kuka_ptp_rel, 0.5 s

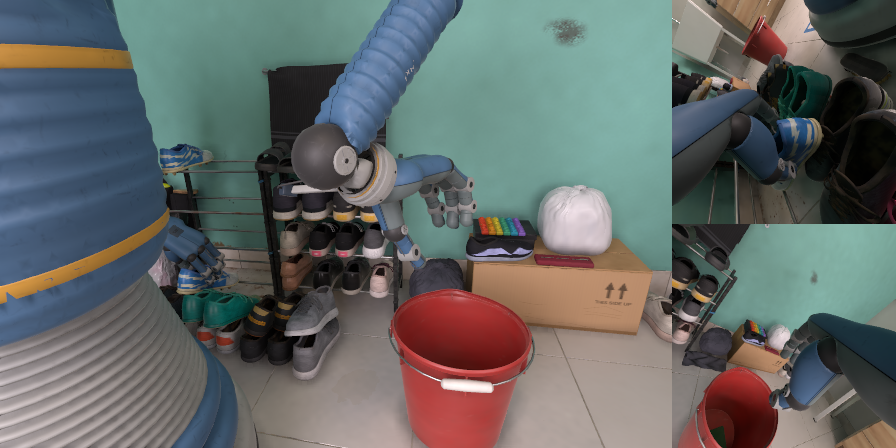R joints 93 47 -16 138 -19 111 -10, 298 -598 486, 30 -34 -89, 82 -39 42, 81, tips 26 21 199, 37 128 200, 7 128 200, -22 129 194. L joints 69 0 -5 49 -96 47 -4, 635 155 160, 34 -11 -93, 24 97 -3, 55, tips 27 -31 198, 37 -113 200, 7 -112 200, -22 -107 194. Torso joints 6. Camera -374 -609 771, 90 25 -36, 25 -97 -6

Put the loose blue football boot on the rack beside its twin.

R: PTP_REL {A1 0.07, A2 0.00, A3 -0.10, A4 0.07, A5 -0.04, A6 0.04, A7 0.02}
R: GRIP(81.2)
L: PTP_REL {A1 12.20, A2 2.94, A3 5.53, A4 22.47, A5 6.31, A6 -4.28, A7 -15.52}
L: GRIP(40.3)
